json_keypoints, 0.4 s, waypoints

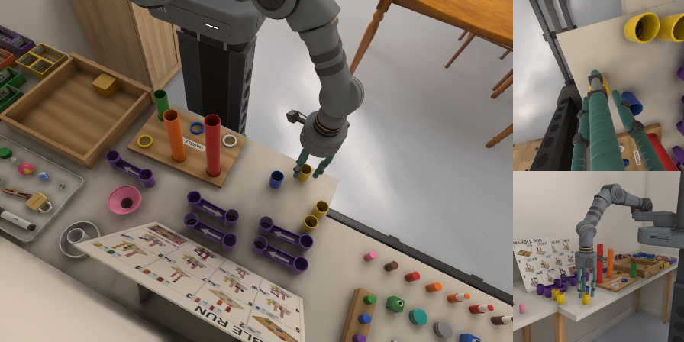R 269 445 55, 0 0 -100, 91 41 0, 49. Base. Camera 747 394 791, -49 -9 -87, -36 93 11
{"arm": {"points": [268.8, 444.4, 174.7, 237.2, 430.8, 54.6, 300.6, 459.0, 54.8]}, "base": [0.0, 0.0, 0.000]}

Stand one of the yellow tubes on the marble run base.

{"arm": {"points": [269.3, 444.6, 159.6, 246.3, 435.0, 39.6, 292.4, 455.4, 39.7]}, "base": [0.0, 0.1, 0.000]}
